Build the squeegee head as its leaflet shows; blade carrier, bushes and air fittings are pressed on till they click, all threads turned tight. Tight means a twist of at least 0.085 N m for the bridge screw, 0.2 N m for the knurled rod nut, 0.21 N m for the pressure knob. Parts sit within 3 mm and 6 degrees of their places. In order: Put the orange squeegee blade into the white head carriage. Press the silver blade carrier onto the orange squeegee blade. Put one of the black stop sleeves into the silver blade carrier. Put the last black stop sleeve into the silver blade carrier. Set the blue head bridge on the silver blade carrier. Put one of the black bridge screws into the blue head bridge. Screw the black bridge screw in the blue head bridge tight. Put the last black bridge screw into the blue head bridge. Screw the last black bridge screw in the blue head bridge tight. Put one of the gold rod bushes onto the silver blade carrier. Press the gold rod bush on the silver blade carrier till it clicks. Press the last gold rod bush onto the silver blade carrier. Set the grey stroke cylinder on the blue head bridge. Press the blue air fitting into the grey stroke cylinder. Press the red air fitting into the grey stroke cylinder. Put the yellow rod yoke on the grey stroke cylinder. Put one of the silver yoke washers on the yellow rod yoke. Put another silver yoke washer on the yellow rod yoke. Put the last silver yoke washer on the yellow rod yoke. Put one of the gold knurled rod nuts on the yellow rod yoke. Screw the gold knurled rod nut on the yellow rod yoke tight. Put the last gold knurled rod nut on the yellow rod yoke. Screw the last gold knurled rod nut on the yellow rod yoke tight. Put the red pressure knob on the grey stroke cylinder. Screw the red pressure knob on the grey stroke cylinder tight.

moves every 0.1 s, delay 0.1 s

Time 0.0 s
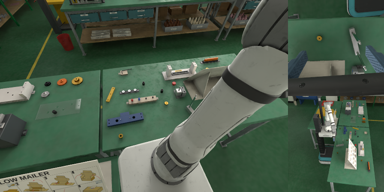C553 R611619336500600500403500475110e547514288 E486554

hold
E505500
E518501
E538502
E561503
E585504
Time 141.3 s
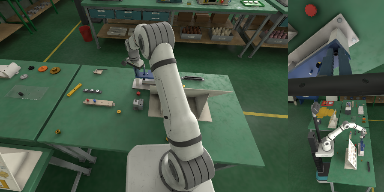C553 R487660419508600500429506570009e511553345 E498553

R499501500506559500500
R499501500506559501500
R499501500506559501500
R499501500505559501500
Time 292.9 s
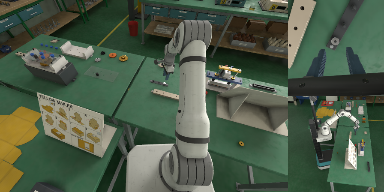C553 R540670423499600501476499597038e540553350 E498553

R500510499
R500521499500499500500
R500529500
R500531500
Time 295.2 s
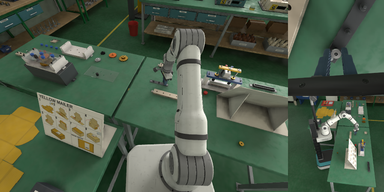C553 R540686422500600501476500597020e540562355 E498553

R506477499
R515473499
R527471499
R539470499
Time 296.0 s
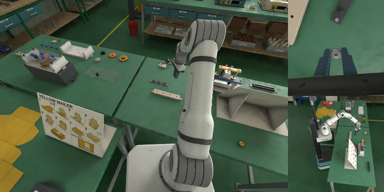C553 R561666422500600500476500597020e551552348 E498553

R555470498500502500500
R555471498
R555471499
R556472499500501499500
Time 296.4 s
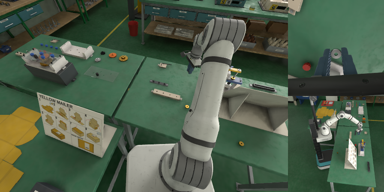C553 R583654422499600500478499598020e561549344 E498553

R556471498
R555471498500501500500
R555471498500501500500
R554473498500502500500
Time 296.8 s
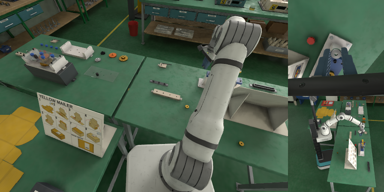C553 R605642422500600501479499598020e571551341 E498553

R551477498
R543484499
R532496500
R519506500
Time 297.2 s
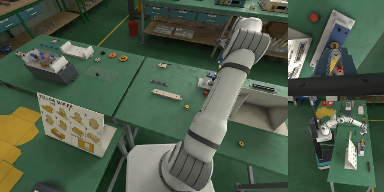C553 R625633422499600501481499598020e581557341 E498553

R509512500
R503511499
R501507500
R500503500
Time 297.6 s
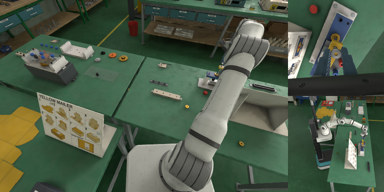C553 R631636421499600500481499598020e584561342 E498553

hold
hold
hold
R500501499500501500500
R499503499
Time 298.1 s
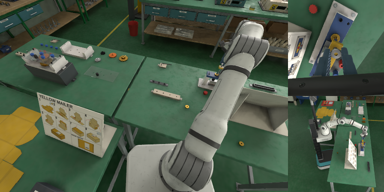C553 R631637422500600501481499598020e584562342 E498553

R499505499
R499507499500500499500
R500508499
R500506500
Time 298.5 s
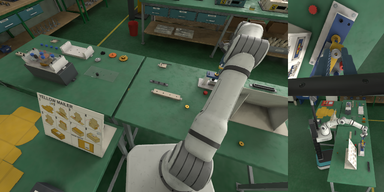C553 R630639421500600501482499598020e584561342 E498553

hold
R500501500
hold
hold
hold
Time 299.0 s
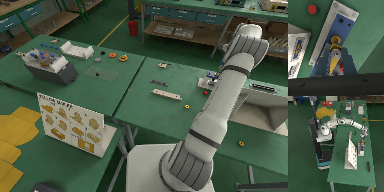C553 R630641421501600501482499598020e584562343 E498553

R500500499500500500526
hold
hold
hold
hold
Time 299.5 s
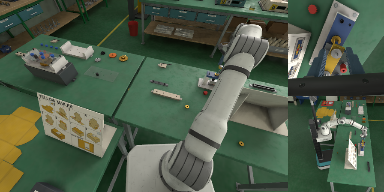C553 R630641421501600501482500598041e584561342 E498553

hold
R500499500
R500498500
R500494500
R500489500
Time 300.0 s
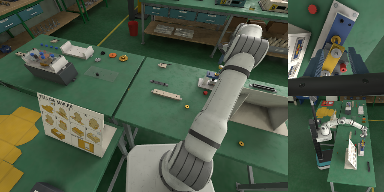C553 R630641421501600501482500598046e584561342 E498553

R498484498500498500500
R495483495500496500500
R488489489500490500500
R478501480500483500500
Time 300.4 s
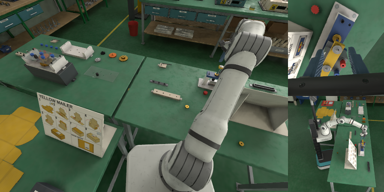C553 R629635420501600501478499598046e583559341 E498553

R469513472500475500500
R463523466500469500500
R460528463499466501500
R458531462499465501500
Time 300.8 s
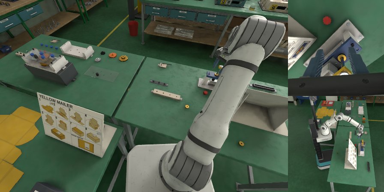C553 R617641408501600501445499583046e577546334 E498553

R457531461499465500500
R457531461500465500500
R458531461499465500500
R459531462499466500500
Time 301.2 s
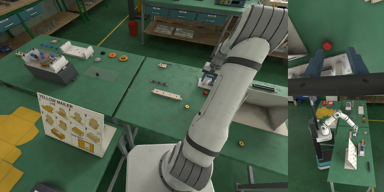C553 R600654393500600501412500547046e569537328 E498553

R458531462499466500500
R458530462500466500500
R462528465500468500500
R468524470499473500500
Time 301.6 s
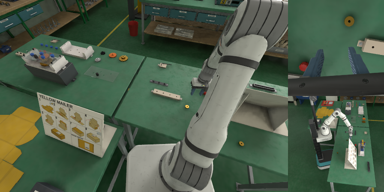C553 R584666377501600501400501502046e563533325 E498553

R477517479499480501500
R486510487500488501500
R493504494500495500500
hold
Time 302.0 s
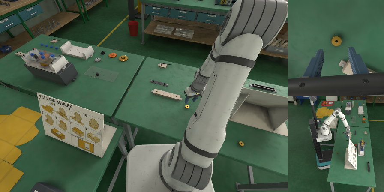C553 R576672369500600501403500477046e560533326 E498553

hold
R501500500
hold
hold
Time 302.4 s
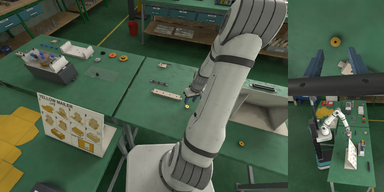C553 R575673369501600500403501477046e560533326 E498553

hold
R500505500
R500511500
R500521501500499501500
R501529501
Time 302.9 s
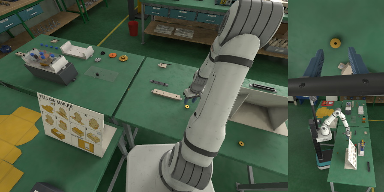C553 R575676369501600500403501477046e561534327 E498553

R501531500
R500527500
R500518500
R500511500
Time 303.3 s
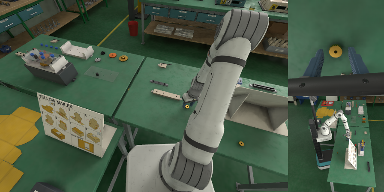C553 R576687369500600500403500476046e564541335 E498553

R500505500
hold
hold
hold
R500499500500500500460
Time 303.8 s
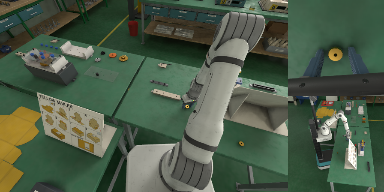C553 R576689369500600500403500476046e565544337 E498553

R500500500500500500460
R500500500500500500460
R500500500500500500460
R500499500500500500467
hold
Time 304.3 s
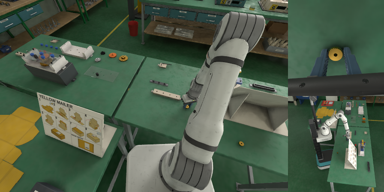C553 R576689369500600500403500476027e565544337 E498553

hold
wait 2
R500498500
R501493500
R501486500500499500500
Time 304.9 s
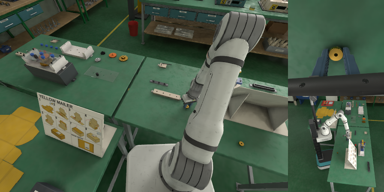C553 R576689369500600500403500476026e564543337 E498553

R505477502500496500500
R511469505500491500500
R520461510500485500500
R528455514500478500500
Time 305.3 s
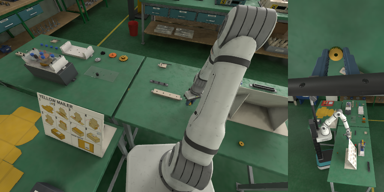C553 R579679371500600500405500468026e564538332 E498553

R534452518500473500500
R537451519500470499500
R539451520500469499500
R539451520500469500500
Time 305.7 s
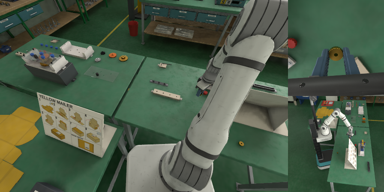C553 R592659378500600501424500435026e565532323 E498553

R539451520500469500500
R539451520500469500500
R540454520500469499500
R542460522500469499500
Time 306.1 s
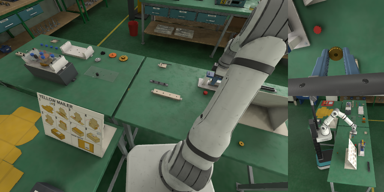C553 R607639386499600501458500409026e568530318 E498553

R546470523500469499500
R550481526500469500500
R553491527500470500500
R556497529500470500500
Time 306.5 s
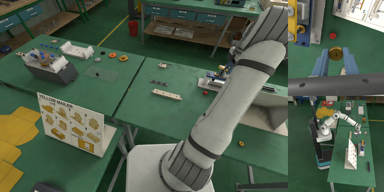C553 R626628396500600500500500400026e576536323 E498553

R556500529500470499500
R555502529500471499500
R548506525501475499500
R537512519501481500500
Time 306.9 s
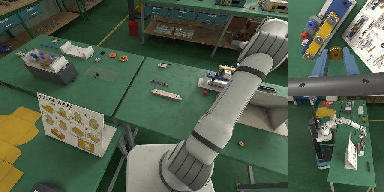C553 R648628408500600500540500408026e590555334 E498553

R524516512501487500500
R512517507500493500500
R505514503
R501509501
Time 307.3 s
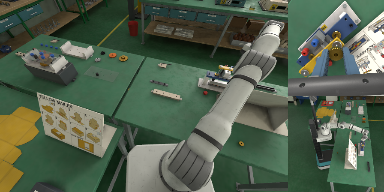C553 R656635413499600500554500416026e598574340 E498553

hold
hold
hold
R500500499
hold
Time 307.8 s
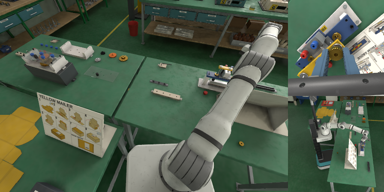C553 R656636413500600500554500416026e598575340 E498553

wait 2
R500500500
R500502499501499499500
R500504499
R500504499
